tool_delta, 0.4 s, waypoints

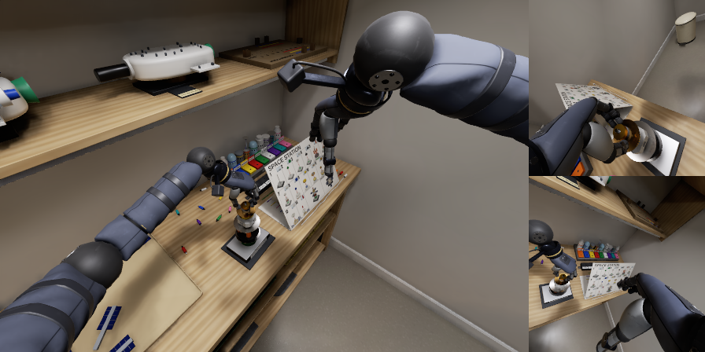R 114 247 362, 0 100 0, -3 0 100, 96, tips 15 -12 123, 21 106 124, 4 106 125, -13 107 122, -28 104 102. L -63 538 484, 0 100 0, -93 0 -36, 29, tips 16 -24 124, 24 -68 125, 6 -69 125, -10 -40 59, -22 -40 53. Base. Head -2 41. Camera 775, 0 65 76, 100 0 0

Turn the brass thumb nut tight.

R499500500 L501499500500500411502t499501500i500499500m500499500r500500503l501502505 B500500500
